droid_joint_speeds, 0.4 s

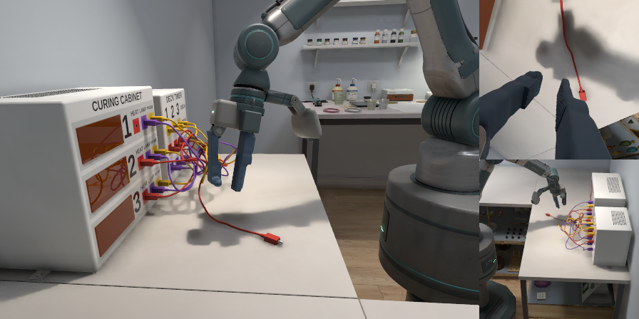R joints -45 25 102 15 40 -101, 424 445 103, 6 28 -96, -69 -68 -24, 27. Torso joints 38. Base. Camera 164 904 314, 45 -84 -30, -88 -47 -3

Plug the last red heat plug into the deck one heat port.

[-0.11, 0.24, -0.26, -0.19, 0.67, -0.60, 0.70, 0.000, 0.000, 0.000, 0.000]
